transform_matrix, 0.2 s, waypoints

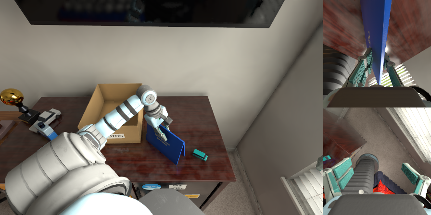R 553 -212 266, 0 0 -100, 0 -100 0, 120. L 374 328 140, 17 -25 -95, 98 4 17, 25. Camera 78 57 711, 50 49 -71, 70 -71 0
right matrix: 1.000 0.000 -0.001 0.553 0.000 -1.000 0.000 -0.212 -0.001 0.000 -1.000 0.266; gripper: 0.120
left matrix: 0.005 0.985 0.175 0.374 0.967 0.040 -0.251 0.328 -0.255 0.170 -0.952 0.140; gripper: 0.025

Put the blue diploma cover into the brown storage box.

left matrix: 0.006 0.985 0.174 0.374 0.967 0.039 -0.252 0.328 -0.255 0.170 -0.952 0.140; gripper: 0.000
